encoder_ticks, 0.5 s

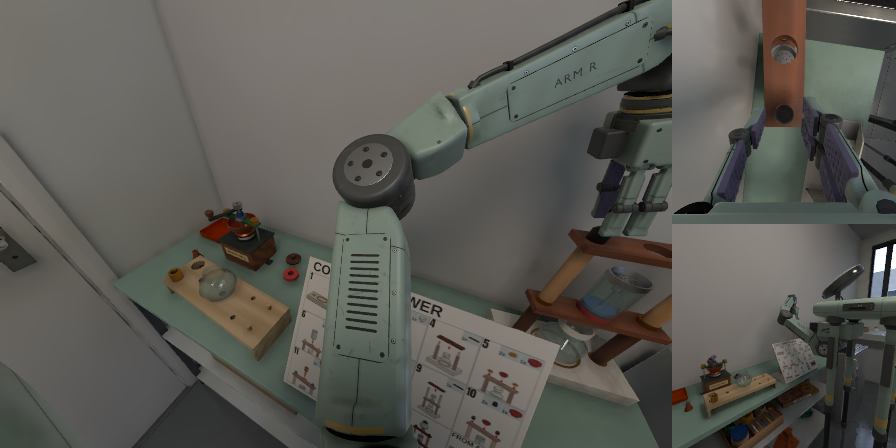R joints -28 122 67 77 -124 -102 -162, 684 -217 1160, 4 -26 -97, -99 -13 0, 41. Torso joints 601. Base. Camera 235 39 1348, 73 36 -57, 44 -90 0
1727,3434,2806,2925,632,886,208,41,601,0,0,2048

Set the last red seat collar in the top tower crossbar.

1621,3416,2764,3000,613,887,198,41,600,0,0,2048
